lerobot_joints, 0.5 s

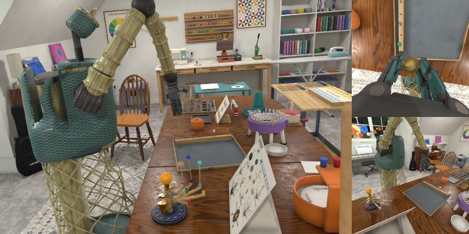R joints 145 -2 32 122 -46 -30 94, 577 23 1013, 10 -4 -99, -44 -90 -1, 39. Torso joints 678. Base. Camera 132 -1646 1560, 24 92 -32, 96 -27 -8
{"j1.pos": 145.3, "j2.pos": -1.6, "j3.pos": 32.2, "j4.pos": 122.5, "j5.pos": -45.6, "j6.pos": -30.4, "j7.pos": 94.2, "grip.pos": 35, "t1.pos": 677.9, "forward.pos": 0.0, "left.pos": 0.0, "turn_left.pos": 0.0}

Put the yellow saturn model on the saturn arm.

{"j1.pos": 150.9, "j2.pos": 9.3, "j3.pos": 23.9, "j4.pos": 130.1, "j5.pos": -50.4, "j6.pos": -31.0, "j7.pos": 88.8, "grip.pos": 0, "t1.pos": 678.0, "forward.pos": 0.0, "left.pos": 0.2, "turn_left.pos": 0.0}
